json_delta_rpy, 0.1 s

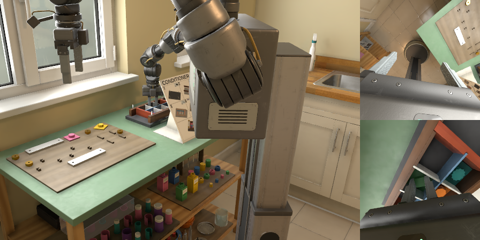R 288 -802 42, 0 0 -100, -100 -8 0, 23. L 456 35 451, 0 0 -100, 0 -100 0, 110. Base. Camera 195 936 693, -3 -92 -38, -100 2 2

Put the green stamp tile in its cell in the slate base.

{"right": {"rotation": {"roll": 0.0, "pitch": -0.2, "yaw": 0.0}, "grip": 0.35}}
